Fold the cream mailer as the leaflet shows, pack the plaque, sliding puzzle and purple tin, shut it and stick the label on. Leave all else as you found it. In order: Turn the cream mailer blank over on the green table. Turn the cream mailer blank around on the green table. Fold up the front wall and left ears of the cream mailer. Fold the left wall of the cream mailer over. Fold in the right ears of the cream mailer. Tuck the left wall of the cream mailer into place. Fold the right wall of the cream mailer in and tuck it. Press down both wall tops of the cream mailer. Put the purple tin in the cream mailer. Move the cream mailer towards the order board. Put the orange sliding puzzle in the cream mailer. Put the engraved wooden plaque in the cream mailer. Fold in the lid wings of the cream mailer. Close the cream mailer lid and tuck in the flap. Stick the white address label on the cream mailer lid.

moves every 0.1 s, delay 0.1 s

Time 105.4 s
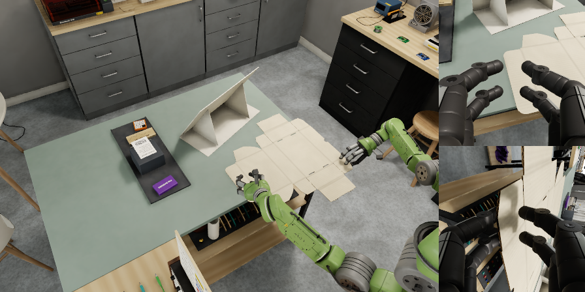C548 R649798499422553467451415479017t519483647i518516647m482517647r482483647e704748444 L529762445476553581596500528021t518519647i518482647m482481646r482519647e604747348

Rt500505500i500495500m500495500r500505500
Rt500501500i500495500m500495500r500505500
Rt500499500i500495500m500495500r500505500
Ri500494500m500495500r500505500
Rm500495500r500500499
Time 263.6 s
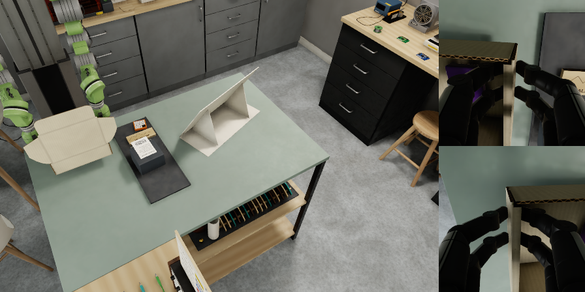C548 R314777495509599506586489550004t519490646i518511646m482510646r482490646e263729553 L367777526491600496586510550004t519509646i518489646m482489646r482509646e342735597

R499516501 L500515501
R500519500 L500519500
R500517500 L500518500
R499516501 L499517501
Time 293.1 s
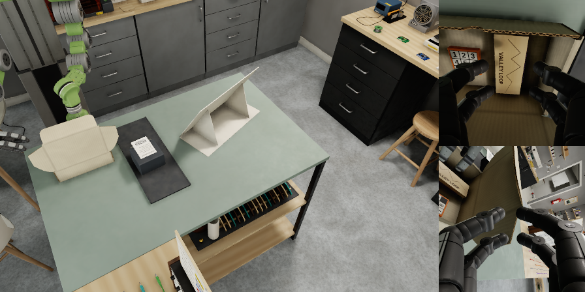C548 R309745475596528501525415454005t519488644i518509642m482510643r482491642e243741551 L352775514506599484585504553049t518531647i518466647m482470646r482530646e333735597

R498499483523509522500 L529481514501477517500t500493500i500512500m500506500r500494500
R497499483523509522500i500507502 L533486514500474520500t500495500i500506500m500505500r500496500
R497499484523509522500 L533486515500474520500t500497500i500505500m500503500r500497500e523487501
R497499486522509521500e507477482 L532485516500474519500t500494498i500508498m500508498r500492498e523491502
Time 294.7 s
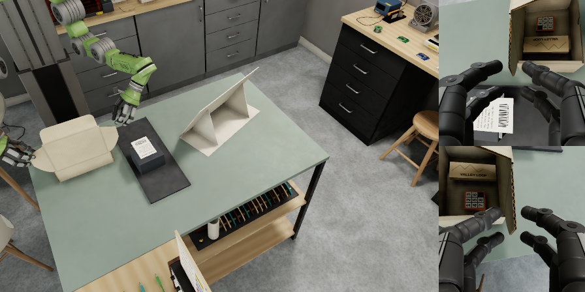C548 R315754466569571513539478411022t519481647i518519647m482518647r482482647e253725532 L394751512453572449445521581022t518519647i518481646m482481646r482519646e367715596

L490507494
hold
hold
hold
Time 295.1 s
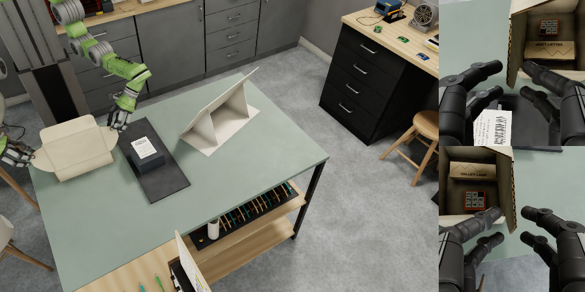C548 R314755466569571513539478411022t519481647i518519647m482518647r482482647e253725532 L390754509453572448444522580022t518519647i518481646m482481646r482519646e364719595

hold
hold
hold
hold
R503504503501500501500t500505500i500495500m500495500r500505500 L495504498500500501500t500495500i500504500m500504500r500495500
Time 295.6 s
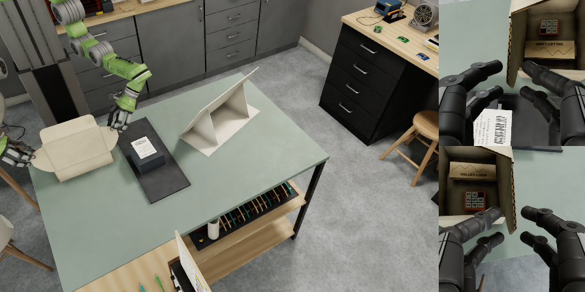C548 R315755466569571513539478411022t519481647i518519647m482518647r482482647e253725532 L390754509453572448444522580022t518519647i518481646m482481646r482519646e364719595

R508509505 L492510494501500501500
R511512506502500501500t500505500i500495500m500495500r500505500 L490513493502501501500t500495500i500505500r500495500
R510512505t500506498i500491497m500490497r500510497 L491511493t500499500i500501500m500501500r500499500
R506507504t500501500i500498500m500499500r500501500 L494507496t500493498i500509497m500509497r500491497
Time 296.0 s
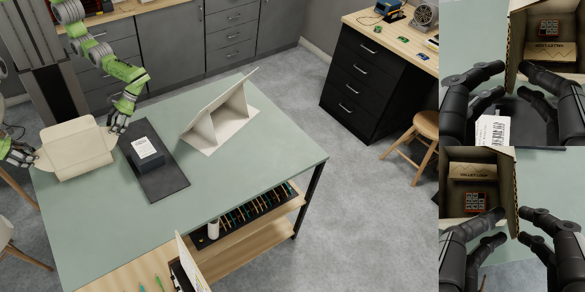C548 R317758468568572514539480410013t519486647i518515647m482514647r482486647e254726532 L388758507452572450444520581014t518514647i518485646m482485646r482515647e364720594

L497502499t500499500i500502500m500501500r500499500
Lt500497499i500505499m500504499r500495499
Rt500502500i500499500m500498500r500502500 Lt500492497i500511496m500510496r500489496
Rt500505500i500495500m500495500r500505500 Lt500497501i500502501m500502502r500497501
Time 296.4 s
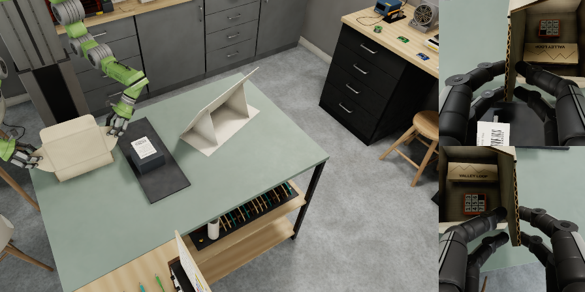C548 R319760468568572514540481410009t519487647i518512646m482512647r482488647e255727533 L386760505452572450445519581006t518511646i518489646m482488645r482511646e363721593

Lt500498501i500497501m500497502r500503501
Rt500505500i500495500m500495500r500505500 Lt500495498i500510496m500509497r500490496
Rt500505500i500499500m500499500r500505500 Lt500485491i500525486m500524486r500476486
Rt500509495i500486493m500486493r500514493 Lt500477485i500535477m500534477r500466477
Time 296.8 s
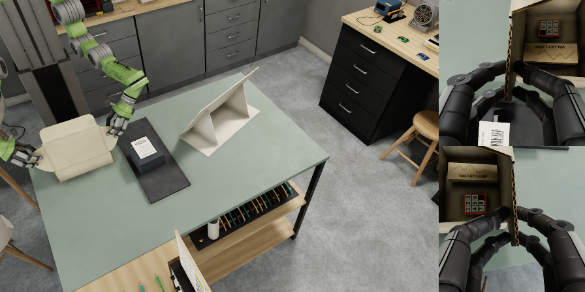C548 R319760468568572514539481410001t519492647i518509647m482509647r482492647e255727533 L386760505452572450445519581001t518507646i518491646m482490646r482508645e363721593

Rt500518489i500472483m500472483r500527483 Li500533478m500532478r500468478
Rt499525483i500462473m500462473r500536474 Lt500479487m500531479r500469479
Rr500534475 Lt500480487
Rt500523485i500464475
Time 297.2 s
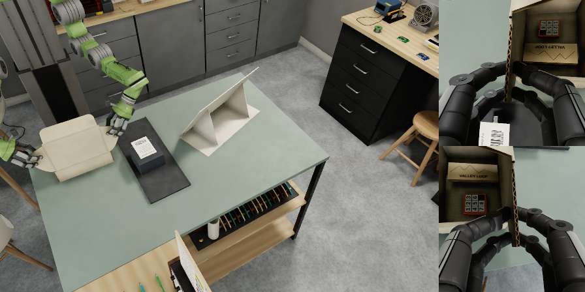C548 R319760468568572514540481410000t519495645i518507646m482507646r482495645e255727533 L386760505452572450445519581000t518506644i518493645m482493645r482505644e363721593

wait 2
R497500506502513500500 L496500506501487502500
R495500511503526499500 L492500510501474504500
R494500517504532498500 L488500514501468505500
R496500517505532498500e493512527 L487500513501468505500e465523530
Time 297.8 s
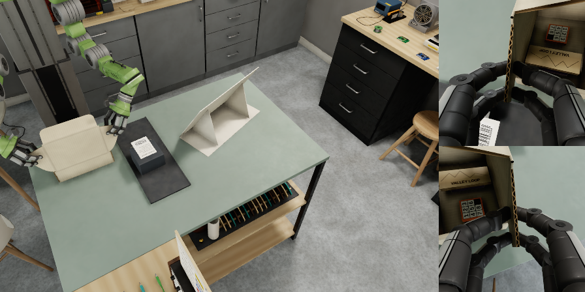C548 R319760470570571500518483403000t519494645i518506646m482507646r482495645e253731540 L385760507462571441427516566000t518506644i518494645m482492645r482505644e358725599

R499500515507530498500 L487500509501469506500
R502501514507530497500 L488501505501471508500
R504501514507529496500 L487501502500472509500
R505501514508528495500m500464475r500533477 L486501502500472509500
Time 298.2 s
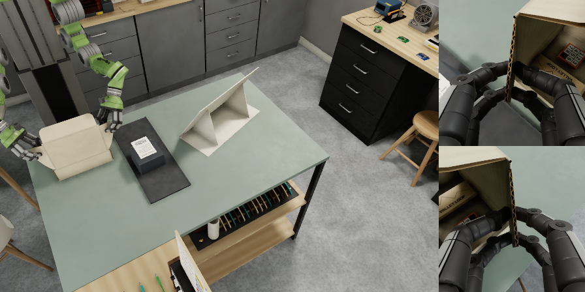C548 R318760476567570476474492404000t519494645i518506646m482507646r482495645e250737558 L381760511484570430405507529000t518507644i518494644m482492645r482504644e344732611

R506501513508528494500 L485501501499472510500i500531479r500471480
R508501513508527493500 L484501499497473511500
R509501512508526491500 L485501497496474511500
R510500511507526490500 L486500496495474511500
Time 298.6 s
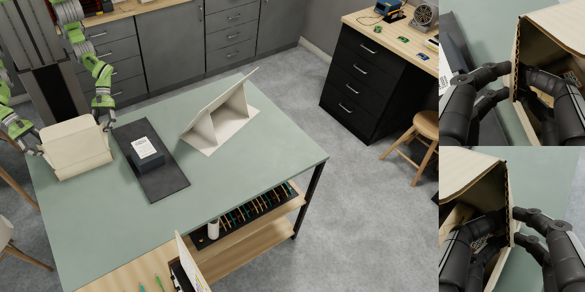C548 R320761480560569458439506421000t519493645i518506645m482507645r482495645e247739570 L376761511503568427401494489000t518507644i518494644m482492644r482505644e334734619

R512500509506526489500 L486500495494474511500
R513500509506525489500t500525485i500467477 L486500494493475510500
R513500508505524488500 L487500492492476510500t500478487i500529481m500530481
R512500506504521488500t500520489i500474485m500472484r500527483 L489500492492479509500t500483491i500523487m500523487r500476486
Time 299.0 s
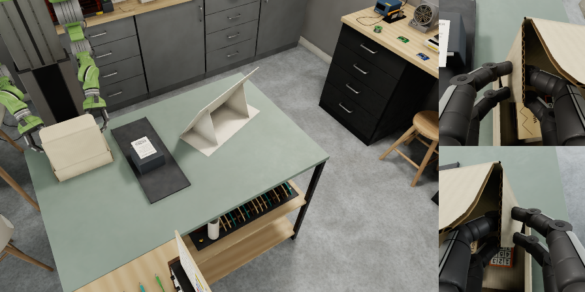C548 R324761483551564443416522450000t519493646i518505645m482506645r482494646e246740576 L371760509521564426413478456000t518507645i518495644m482493644r482506645e329735625

R505500503504506494500t500507497i500490496m500490496r500510495 L495500497497494506500t500494497i500508496m500509496r500491495
R497499500504488502500t500500499i500501500m500501500r500500499 L502500502504511503500t500500499i500499500m500500501r500500499
R490498496505474510500t500499499i500501500r500500499 L508498506511526499500t500501499m500499500r500500499
R487497493505466515500t500499499i500502500m500502500r500500499 L512497509515535497500t500501499i500499500m500498500r500500499
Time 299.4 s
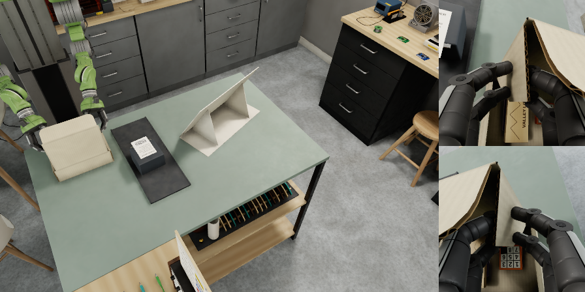C548 R325761483552566446416527453000t519491646i518507645m482508646r482491647e246740576 L371761508519566427416472453000t518509645i518493644m482492645r482508646e329735624

R486493493502463516500t500499499i500502500m500502499r500499499 L514493510515537495500t500502499i500498500m500498499r500501499
R485488494500465513500t500495500i500506500m500505499r500493499 L513489510512534494500t500506501i500494501m500494500r500507500
R483483497500471508500t500489500i500514500m500513500r500487500 L510483513506529496500t500512501i500485501m500486501r500515501
R480478501502475502500t500484501i500518501m500516501r500483501 L508478518502525500500t500515502i500482502m500483502r500517502
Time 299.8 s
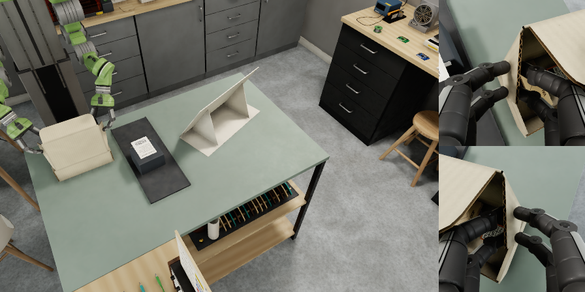C548 R319758481557578475445515418008t519487646i518511645m482512645r482488646e250733564 L376758512491578439401485496009t518513645i518489645m482487645r482511645e338730613

R478478501505474494500m500514501r500486501 L511477520497526506500t500512501m500488501r500513501
R478481495506471488500 L515481517492529511500m500494501r500508501
R483493483500471482500t500497500 L523493506484529510500
R490504473493474477500 L529504496477527506500
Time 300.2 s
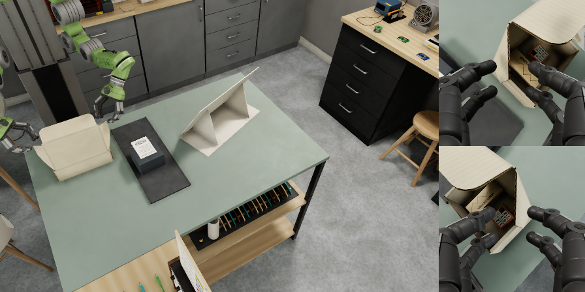C548 R311749480570572503482522404038t519473647i518527646m482527646r482473647e249726552 L380749519460571442409478536038t518527646i518473646m482473646r482527646e349724608

R493510469490475474500 L530509491472525504500m500499500
R495510472489476473500 L527509491470523503500
R502515482488476472500 L515514489470523503500
R509519493489478474500 L502519488473522502500
